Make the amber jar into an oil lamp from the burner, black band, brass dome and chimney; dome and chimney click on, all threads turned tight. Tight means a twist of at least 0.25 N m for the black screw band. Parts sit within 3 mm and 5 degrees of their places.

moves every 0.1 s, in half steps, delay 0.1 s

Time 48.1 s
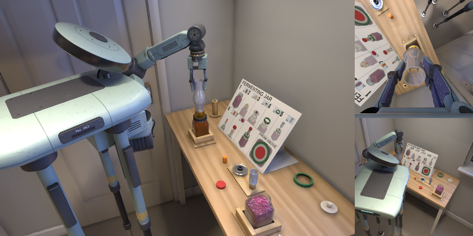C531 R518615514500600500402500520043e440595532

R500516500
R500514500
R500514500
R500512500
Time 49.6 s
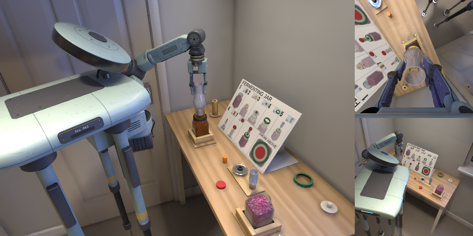C531 R518620514500600500402500520043e439597534

R502500501
R500498500
R500496500
hold
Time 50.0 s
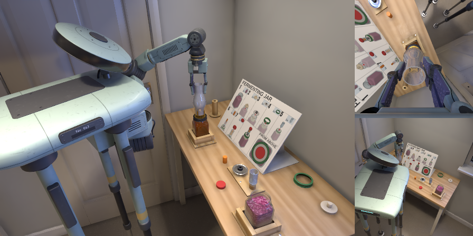C531 R518619514500600500402500520043e439597534

hold
hold
R500500500
R500502500500500500524
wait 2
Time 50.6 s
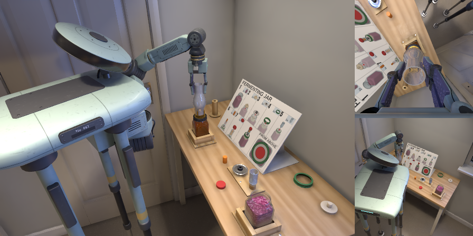C531 R518619514500600500402500520044e439597534

hold
hold
hold
R499500497500500500503
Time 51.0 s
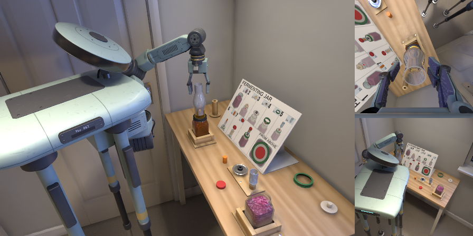C531 R518620514500600500402500520067e439597534

R498500487
R494500474500500500512
R489498453e493484487
R487496436500500500516
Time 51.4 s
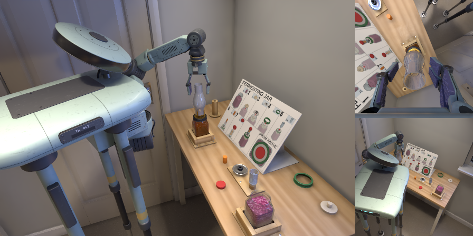C531 R517620510500600500402500520076e439597534

R485494423
R485494419498500499513e508488493
R486496431e512492495
R488498448e511494497
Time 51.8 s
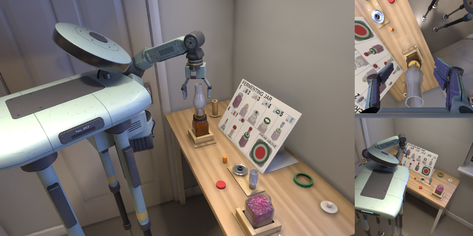C531 R514618495500600500402500520095e439593531

R493498467e512498500
R497498480e515504506
Re511506506
hold
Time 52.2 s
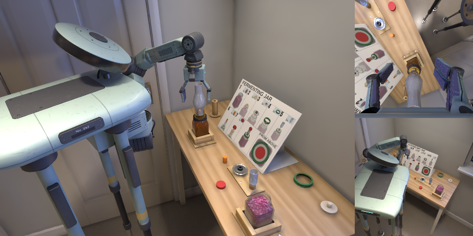C531 R513618488500600500402500520095e441592531

hold
hold
hold
hold
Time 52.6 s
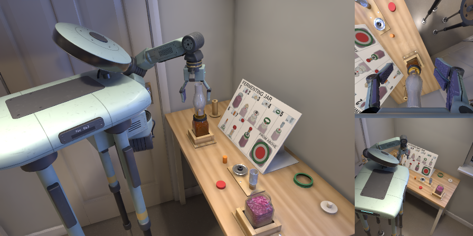C531 R513618488500600500402500520095e442593531

hold
hold
hold
hold
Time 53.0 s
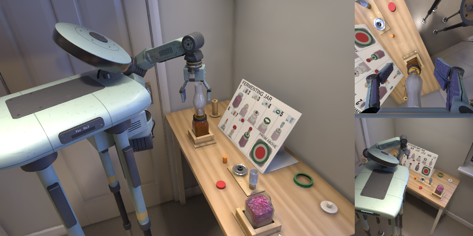C531 R513618488500600500402500520095e442593531

done
